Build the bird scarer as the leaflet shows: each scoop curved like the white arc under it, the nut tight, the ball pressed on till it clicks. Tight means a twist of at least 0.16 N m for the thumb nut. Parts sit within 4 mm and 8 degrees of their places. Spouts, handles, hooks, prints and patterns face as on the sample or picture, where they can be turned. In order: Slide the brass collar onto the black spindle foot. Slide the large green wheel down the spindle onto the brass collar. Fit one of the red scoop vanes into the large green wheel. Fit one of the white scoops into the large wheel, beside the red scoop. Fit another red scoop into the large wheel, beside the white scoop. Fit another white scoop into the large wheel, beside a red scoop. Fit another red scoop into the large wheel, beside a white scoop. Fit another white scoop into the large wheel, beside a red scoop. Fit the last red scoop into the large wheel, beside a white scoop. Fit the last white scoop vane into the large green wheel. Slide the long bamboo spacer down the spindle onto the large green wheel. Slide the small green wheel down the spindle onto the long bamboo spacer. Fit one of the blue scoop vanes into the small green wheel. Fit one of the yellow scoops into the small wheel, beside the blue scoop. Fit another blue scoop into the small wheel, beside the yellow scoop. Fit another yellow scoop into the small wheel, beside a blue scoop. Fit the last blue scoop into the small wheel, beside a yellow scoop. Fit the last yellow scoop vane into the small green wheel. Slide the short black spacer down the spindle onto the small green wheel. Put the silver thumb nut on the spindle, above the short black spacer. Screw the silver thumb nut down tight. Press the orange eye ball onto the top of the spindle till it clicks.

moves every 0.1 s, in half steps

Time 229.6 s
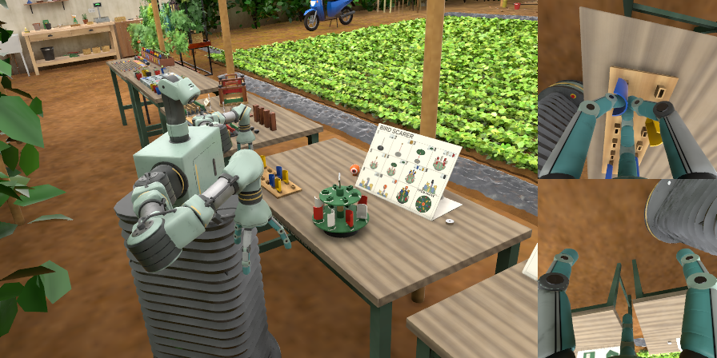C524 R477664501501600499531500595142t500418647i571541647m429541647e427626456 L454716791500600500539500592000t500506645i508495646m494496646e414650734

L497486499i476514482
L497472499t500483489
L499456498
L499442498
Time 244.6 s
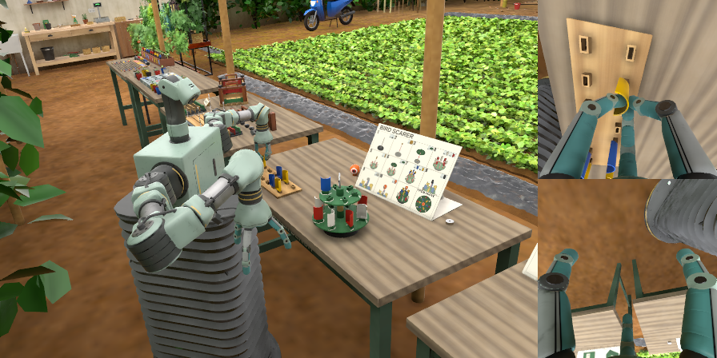C524 R477664501501600499531500595142t500418647i571541647m429541647e427626456 L476716785500600500539500592000t500507645i508496646m494498645e426649737

L497472499
L497452499
L499438498e496474501
L503432489500502500500
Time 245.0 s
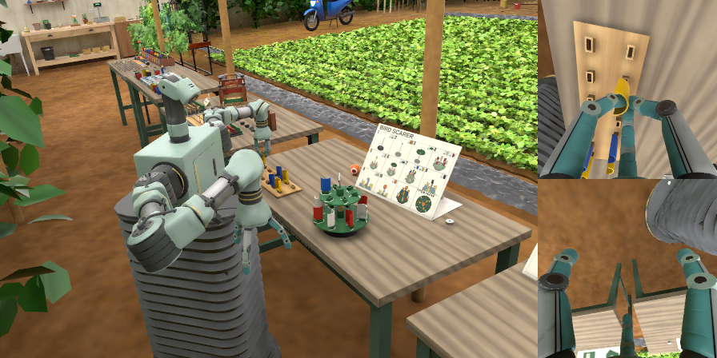C524 R477664501501600499531500595142t500418647i571541647m429541647e427626456 L476710785500600500539500592000t500507645i508496646m494498645e425645737

L507430477500504500500m522509484
L517432448500512500500
L526434420500520500500
L537442393500526500500
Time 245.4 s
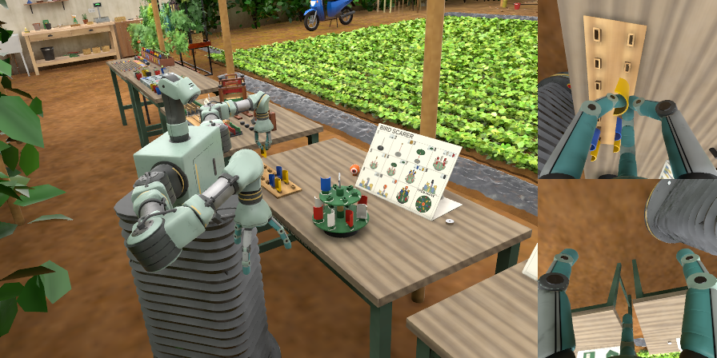C524 R477664501501600499531500595142t500418647i571541647m429541647e427626456 L479699779500600500544500590000t500507645i508496646m494498645e422640737

L542450379500530500500e482484497
L544456372498530501500e494492500
L546458369498532501500m522508485
L546458369498530501500
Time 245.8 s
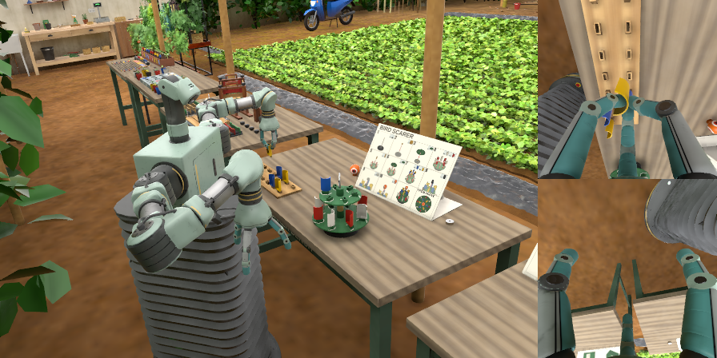C524 R477664501500600499531500595142t500418647i571541647m429541647e427626456 L487691758500600501559500581000t500507645i508496646m494497645e420637736

L546460369498532501500
L546460369497530499500e538494507
L546460369497532499500e549496507
L546460369499530498500e561498507
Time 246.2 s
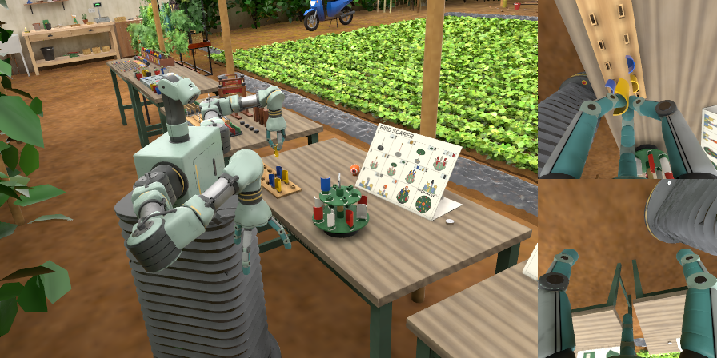C524 R477664501500600499531500595142t500418647i571541647m429541647e427626456 L495685736500600500573500569000t500507645i508496646m494497645e425635737

L546460371500532500500e574494507
L546460371500530500500e590494504
L546458371498532501500e603494500
L546458369498530501500i475514480m523507484e614500496
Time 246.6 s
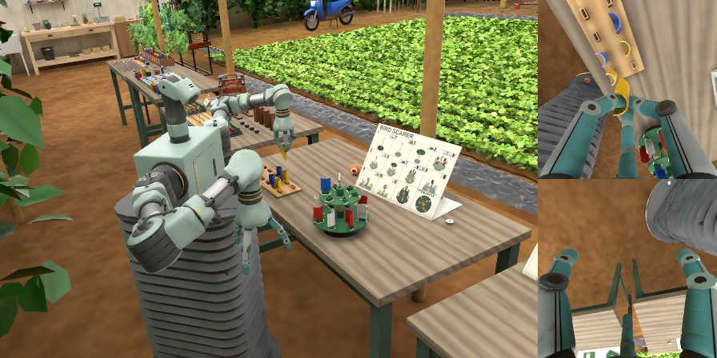C524 R477664501501600499531500595142t500418647i571541647m429541647e427626456 L503678714500600501584499554000t500507645i508496646m494497645e439634738

L546458369498532501500
L546458369498530501500
L546460369498532501500
L546460369500530500500
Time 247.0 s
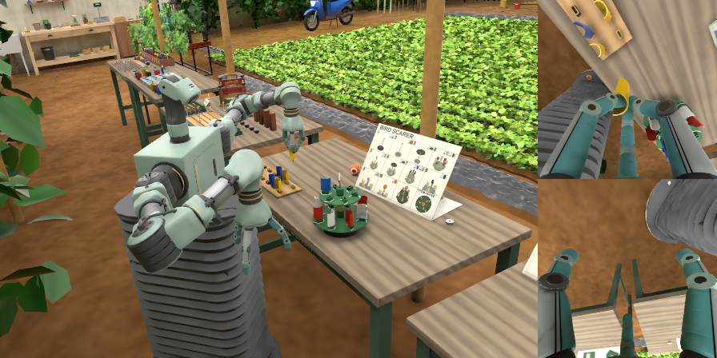C524 R477664501501600499531500595142t500418647i571541647m429541647e427626456 L511672692500600500593500538000t500507645i508496646m494497645e461634735

L546460371499530498500
L546458371499530498500
L546458371497532499500e640490420
L546458369498532501500e635476410
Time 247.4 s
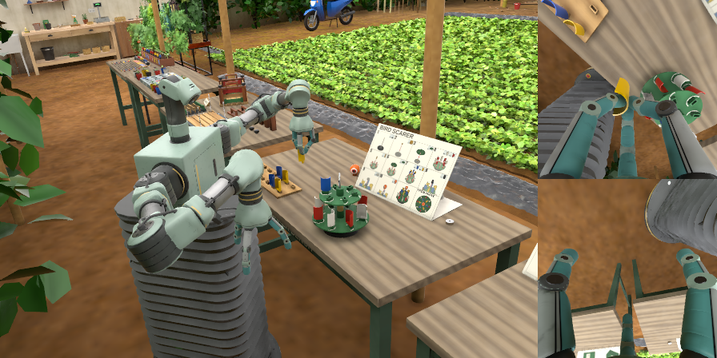C524 R477664501500600499531500595142t500418647i571541647m429541647e427626456 L520665670500600500598500521000t500507645i508496646m494497645e486634725

L546460369500532500500e621462406
L546462369500530500500t501485491m523506485e610456399
L546468369500530500500
L546478369500530500500
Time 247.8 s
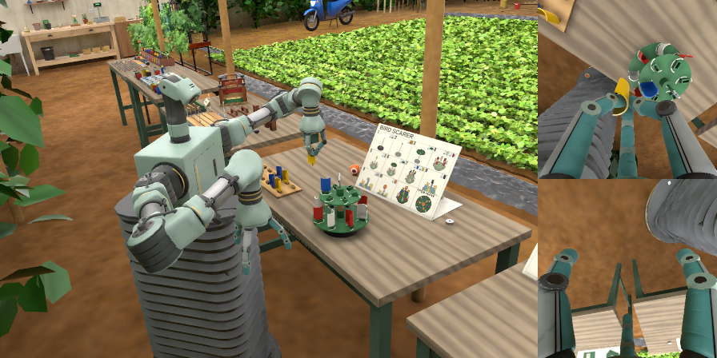C524 R477664500501600499531500595142t500418647i571541647m429541647e427626456 L528659648500600500600500502000t500507645i508496646m494497645e506627708

L544492372499530498500
L540512386499526498500
L533532403497520499500
L524552431498512501500
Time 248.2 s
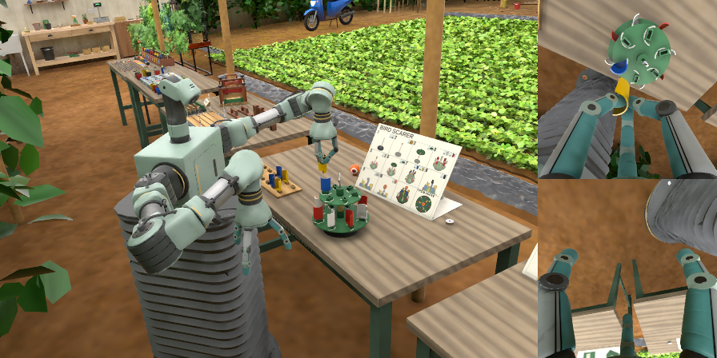C524 R477664500501600500531500595142t500418647i571541647m429541647e427626456 L536660628500600501599500487000t500507645i508496646m494497645e518626691

L516564453
L508560474
L503546489
L499526498499500498500
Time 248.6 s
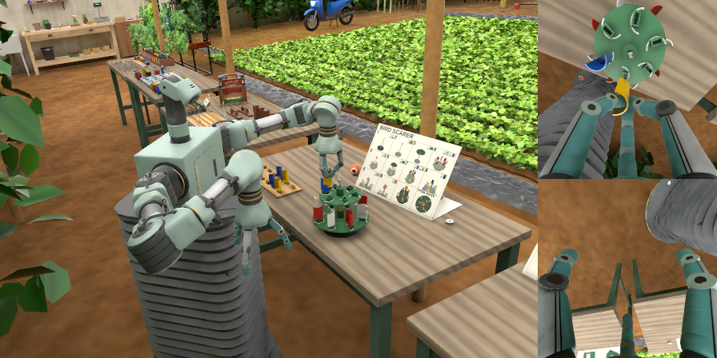C524 R477664500501600500531500595142t500418647i571541647m429541647e427626456 L538670621499600500599501484000t500507645i508496646m494497645e521632686

hold
hold
hold
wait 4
Lt501486491i474514479m522506486
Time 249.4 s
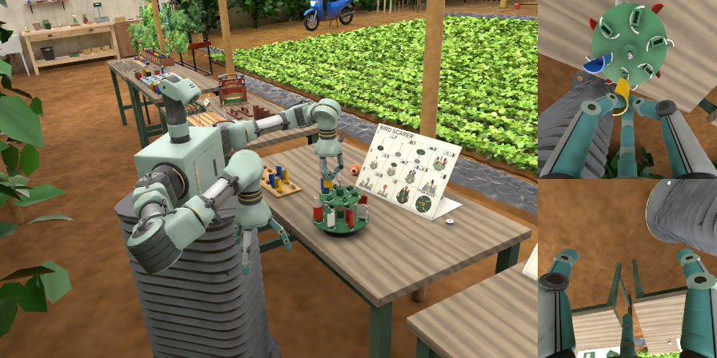C524 R477664500501600500531500595142t500418647i571541647m429541647e427626456 L538672621500600500599500484000t500507645i508496646m494497645e521633686

L497498503
hold
hold
hold
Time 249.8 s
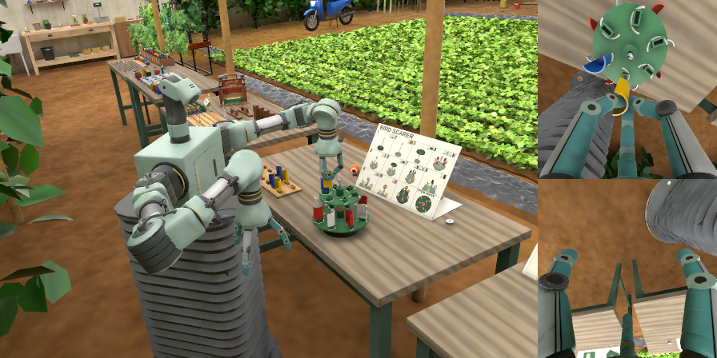C524 R477664500501600500531500595142t500418647i571541647m429541647e427626456 L538672622500600500599500484000t500507645i507496646m494497645e521633687

L498508501502504499500
L496520501504508499500t501486492
L494534502506510498500
L494542502506508498500
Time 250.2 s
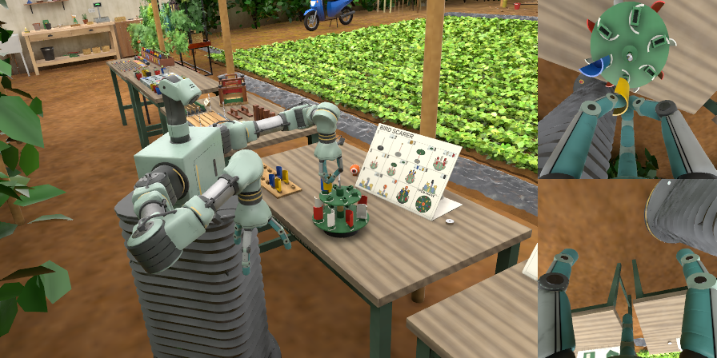C524 R477664500501600500531500595142t500418647i571541647m429541647e427626456 L538676622501600502598500480000t500507645i507496646m494497645e521634686

L496542501
L499538503
L499532503
L497530503
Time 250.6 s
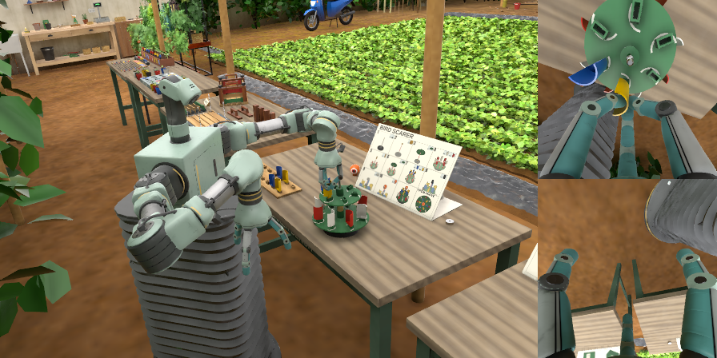C524 R477664500501600500531500595142t500418647i571541647m429541647e427626456 L538682622501600504598500479000t500507645i507496646m494497645e521638686

L498528501
L499528503
L499522503500500500500
Lt501487492m522505486
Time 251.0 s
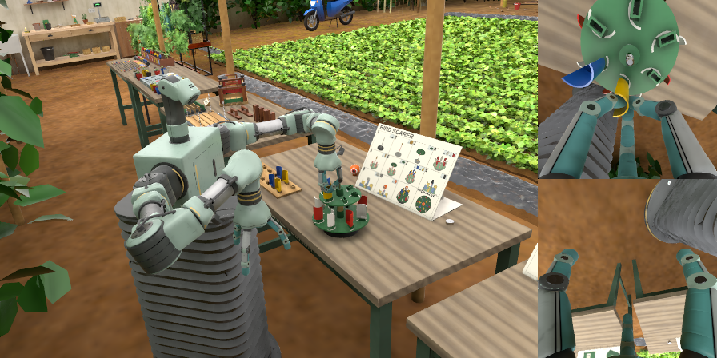C524 R477664500501600500531500595142t500418647i571541647m429541647e427626456 L537684621502600503598499479000t500507645i507496645m494497645e521640687

L499514504
Lt500485490i477513483m522512483
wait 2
L499508504
L499502504
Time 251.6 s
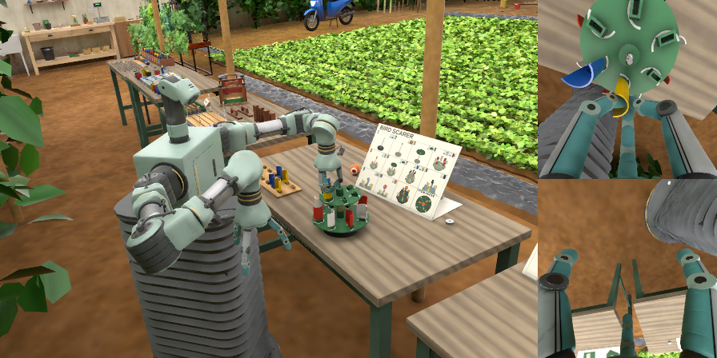C524 R477664500501600500531500595142t500418647i571541647m429541647e427626456 L537685621502600503598499479000t500507644i507496645m494498645e521640686

L499496504
L499492504t500488493i482510488m517508488
L499492504t500496498i493504497m506503497
L499492504t500501500i501500500m499500500
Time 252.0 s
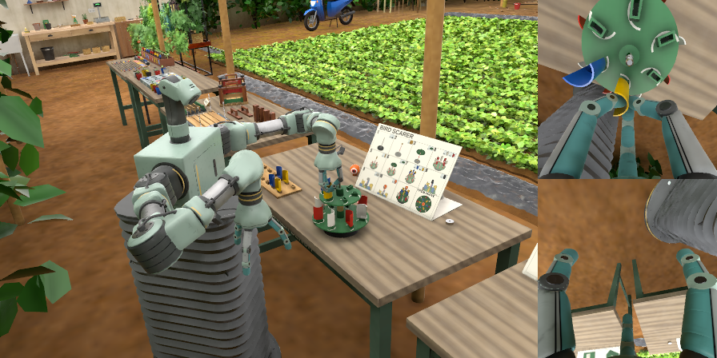C524 R477664500500600500531500595142t500418647i571541647m429541647e427626456 L538684622501600504598500479000t500508645i508496646m494498645e521639686

Lt500502500i502499500m498499500
Lt500503499i502499499m498498499
Li502499499m498498499
Lt500502500
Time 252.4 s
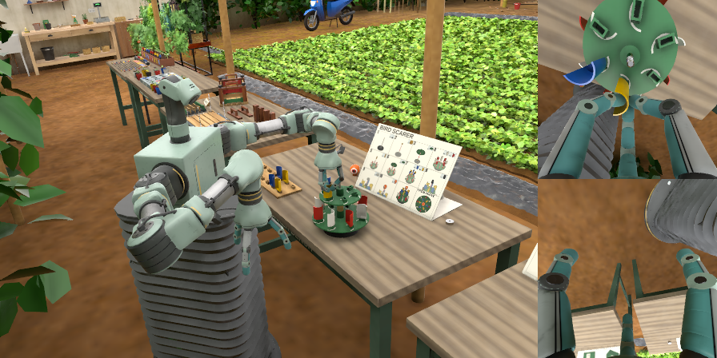C524 R477664500501600500531500595142t500418647i571541647m429541647e427626456 L538683622501600503598500479006t500511644i510494645m491496644e521639687

Lt500501500i501499500
L498496501t500501501i501499501m497498501
L498486501t500502502i502499501m497498502
L497474503t500503502i502499501m497497502
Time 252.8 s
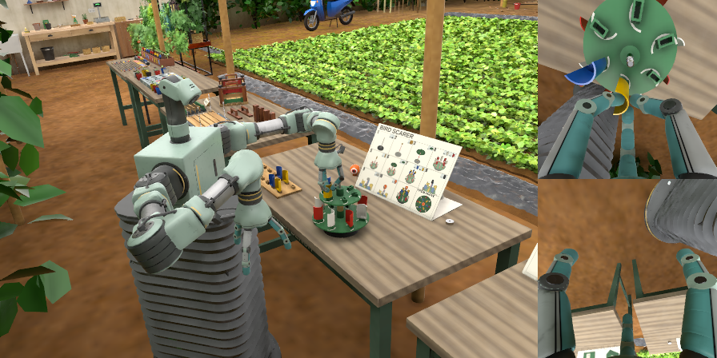C524 R477664500501600500531500595142t500418647i571541647m429541647e427626456 L538683622501600503598500479011t500513646i512493646m488494645e521639687

L494454508t500503501m498498501
L492440520t500504501i503498501m497497501
L485438538500494500500i503498500
L479450559500486500500
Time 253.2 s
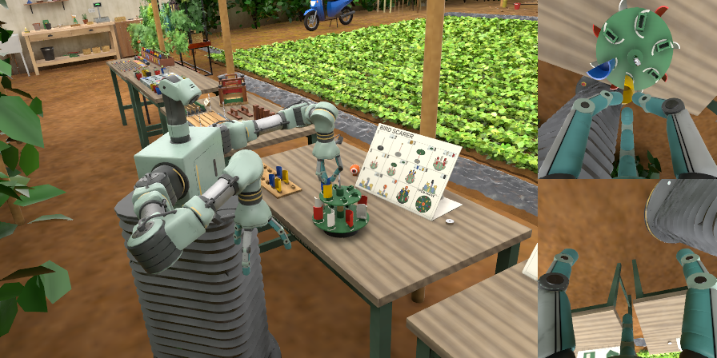C524 R477664500501600500531500595142t500418647i571541647m429541647e427626456 L536674625501600504598499480018t500517647i515492646m486491647e520633689

L470472588499474498500t500501500i501499500
L464492609497466499500m499500500
L457510626497460499500
L455524633498458501500
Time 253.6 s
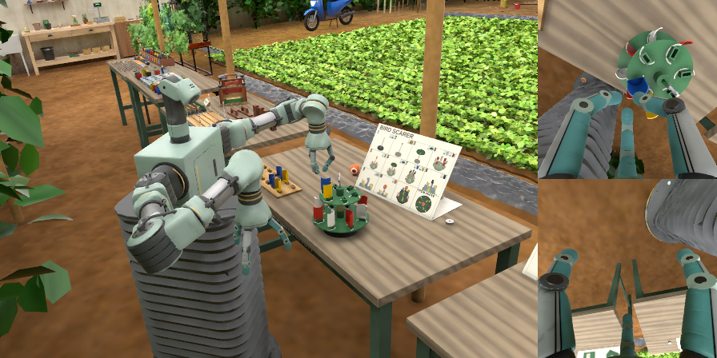C524 R477664500501600500531500595142t500418647i571541647m429541647e427626456 L531672643502600502600498500020t500518647i516491647m485491647e510633703

L456530634500458500500
L455532633500458500500
L457532632500458500500
L454534631500456500500
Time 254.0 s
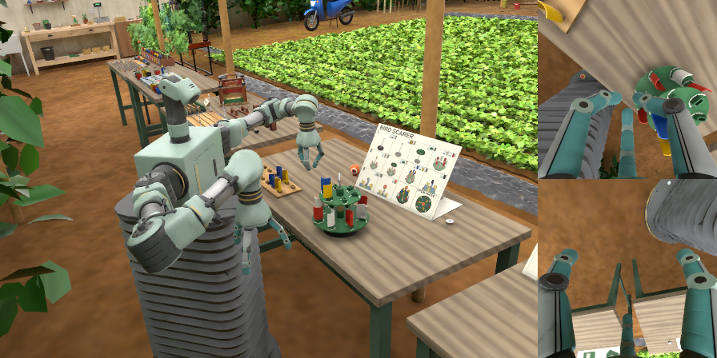C524 R477664501501600500531500595142t500418647i571541647m429541647e427626456 L523678666501600502597499525020t500518647i516491647m485491647e491636722

L455534633500458500500
L454532631498458501500
L455532633497458499500
L454532631499456498500
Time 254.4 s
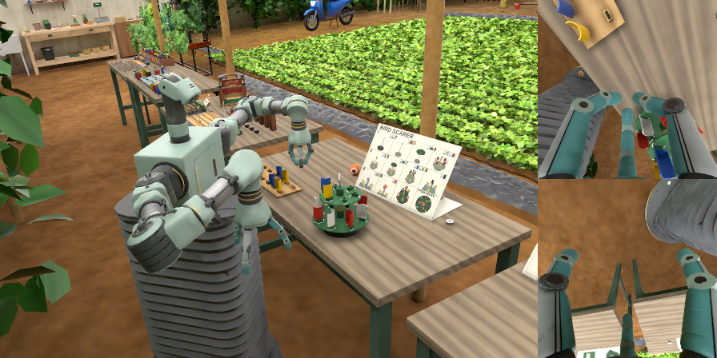C524 R477664501501600500531500595142t500418647i571541647m429541647e427626456 L516684688501600501588499548020t500518647i516491647m485491647e467635734

L455532633500456500500
L454532631500458500500
L457532632500458500500
L454532631500458500500
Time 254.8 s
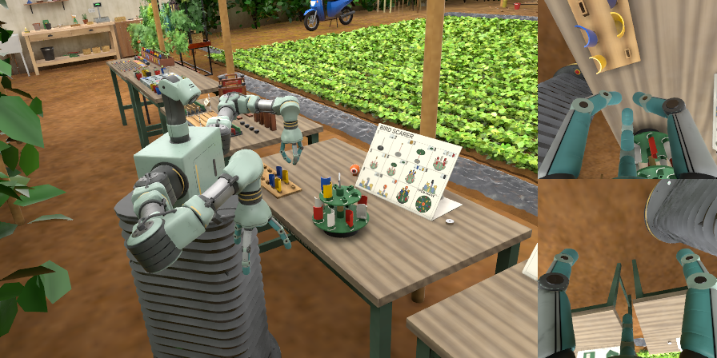C524 R477664501501600500531500595142t500418647i571541647m429541647e427626456 L509690711500600501573499568020t500518647i516491647m485491647e446631738

L454532631500458500500
L454534631500458500500e430504500
L456536630500458500500
L459540625500458500500
